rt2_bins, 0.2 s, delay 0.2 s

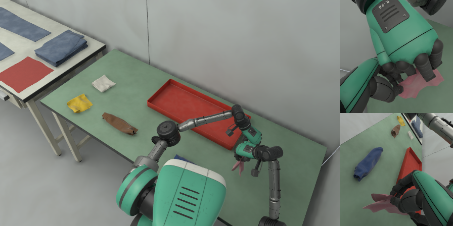R 507 -46 214, 23 0 -97, 0 100 0, 0, tips 15 40 124, 23 54 125, 6 52 125, -10 43 56, -22 42 51. L 588 -46 212, 10 -1 -100, 0 100 -1, 0, tips 16 -35 124, 24 -50 125, 6 -48 125, -10 -43 56, -22 -42 51. Base. Camera -221 -143 1274, 53 38 -76, 61 -79 3

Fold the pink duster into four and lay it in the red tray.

0 128 128 128 128 128 128 255 128 128 128 128 128 128 128 128 128 128 128 128 128 128 128 128 128 128 128 128 128 255 128 128 128 128 128 128 128 128 128 128 128 128 128 128 128 130 130 128
